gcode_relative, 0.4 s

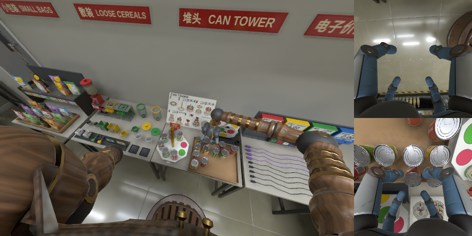R 641 -113 108, -1 0 -100, 73 69 0, 72, tips 0 -46 179, 46 0 179, 0 46 179, -46 0 179. L 79 782 27, 0 0 -100, 64 -77 0, 120, tips 0 70 179, 69 0 179, 0 -69 179, -69 0 179. Base. Camera 111 20 934, 63 15 -76, 23 -97 0

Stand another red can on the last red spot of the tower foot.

T1 G91 G1 X-2.5 Y0.5 Z-11.2 A0.0 B0.0 C0.0 S64.5
T1 M100 (thumb) 0.0 6.0 -0.1
T1 M100 (index) -5.9 -0.1 -0.1
T1 M100 (middle) 0.0 -5.9 0.2
T1 M100 (ring) 4.4 0.0 0.2
T2 G91 G1 X0.0 Y0.0 Z0.0 A0.0 B0.0 C0.0 S120.6
